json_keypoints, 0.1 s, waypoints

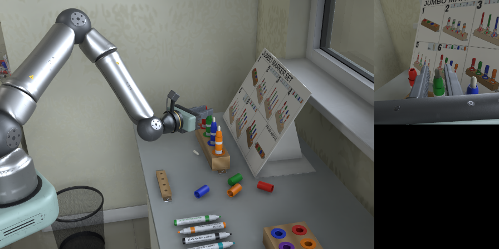R 662 -67 139, 100 3 -7, 3 -100 0, 23. Base. Camera -209 -1051 763, 56 69 -46, 77 -64 -2
{"arm": {"points": [542.3, -71.1, 148.0, 661.2, -45.6, 139.1, 662.6, -89.1, 139.1]}, "base": [0.0, 0.0, 0.000]}

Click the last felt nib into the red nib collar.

{"arm": {"points": [532.1, -71.6, 170.6, 647.4, -47.0, 139.6, 648.3, -90.4, 138.7]}, "base": [-0.1, 0.1, 0.000]}
